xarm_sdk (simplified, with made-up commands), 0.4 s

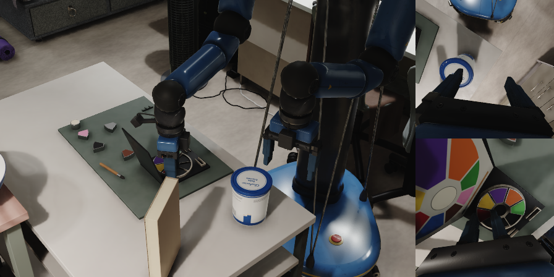R 500 -211 34, 0 0 -100, -93 -36 0, 29. L 488 95 168, 0 0 -100, 0 100 0, 94. Base. Camera 1441 424 1004, -69 -39 -61, -50 87 1
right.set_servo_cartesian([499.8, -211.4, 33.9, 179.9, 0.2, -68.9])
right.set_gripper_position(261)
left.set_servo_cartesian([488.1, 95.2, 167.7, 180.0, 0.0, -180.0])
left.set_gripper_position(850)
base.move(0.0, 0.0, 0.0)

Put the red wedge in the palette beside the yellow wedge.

right.set_servo_cartesian([491.0, -230.0, 64.4, 180.0, 0.2, -72.4])
right.set_gripper_position(378)
base.move(0.0, 0.1, 0.0)
